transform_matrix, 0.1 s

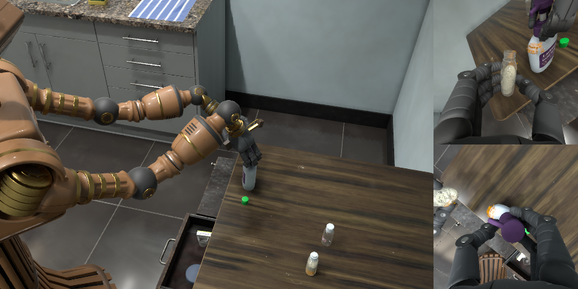R 758 -162 878, 32 -5 -95, 3 -100 7, 28, tips 0 -18 143, 23 16 145, 0 27 147, -23 9 143. L 815 -50 868, 42 -78 -47, -87 -20 -45, 19, tips 0 23 144, 23 -14 146, 0 -14 146, -23 -12 147. Camera 131 -1067 1931, 36 65 -67, 87 -49 -1
right matrix: 0.947 0.034 0.318 0.758 0.053 -0.997 -0.051 -0.162 0.315 0.066 -0.947 0.878; gripper: 0.028; thumb: 0.000 -0.018 0.143; index: 0.023 0.016 0.145; middle: 0.000 0.027 0.147; ring: -0.023 0.009 0.143
left matrix: -0.259 -0.872 0.415 0.815 -0.593 -0.196 -0.781 -0.050 0.763 -0.449 -0.466 0.868; gripper: 0.019; thumb: 0.000 0.023 0.144; index: 0.023 -0.014 0.146; middle: 0.000 -0.014 0.146; ring: -0.023 -0.012 0.147

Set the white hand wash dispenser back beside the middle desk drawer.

right matrix: 0.946 0.034 0.321 0.759 0.052 -0.997 -0.049 -0.162 0.319 0.064 -0.946 0.887; gripper: 0.013; thumb: 0.000 0.001 0.135; index: 0.023 0.007 0.142; middle: 0.000 0.005 0.141; ring: -0.023 0.015 0.145
left matrix: -0.259 -0.872 0.415 0.815 -0.593 -0.195 -0.781 -0.050 0.763 -0.448 -0.466 0.868; gripper: 0.005; thumb: 0.000 -0.006 0.130; index: 0.023 0.004 0.138; middle: 0.000 0.004 0.139; ring: -0.023 0.004 0.140
